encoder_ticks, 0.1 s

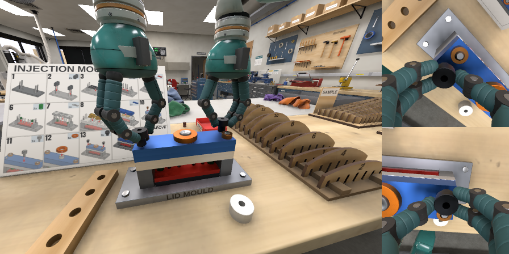R joints 93 34 -68 85 -90 93 -47, 478 -25 991, 0 1 -100, 44 -90 -1, 17, tips 0 -18 145, 12 17 146, -12 15 146. L joints 95 58 -77 114 -82 85 46, 397 127 993, 0 0 -100, 87 -50 0, 17, tips 0 18 145, 12 -16 146, -12 -16 146. Torso joints 485. Base. Head 7 22. Camera 200 11 1080, 92 11 -37, 12 -99 0
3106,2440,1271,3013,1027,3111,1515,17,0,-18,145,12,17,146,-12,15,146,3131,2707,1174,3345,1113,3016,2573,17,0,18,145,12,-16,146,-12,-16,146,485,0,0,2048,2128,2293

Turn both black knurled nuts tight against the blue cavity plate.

3110,2438,1272,3008,1030,3116,1814,2,0,-3,139,12,5,142,-12,8,143,3124,2707,1187,3349,1108,3025,2277,2,0,4,139,12,-7,143,-12,-6,142,485,0,0,2048,2127,2293
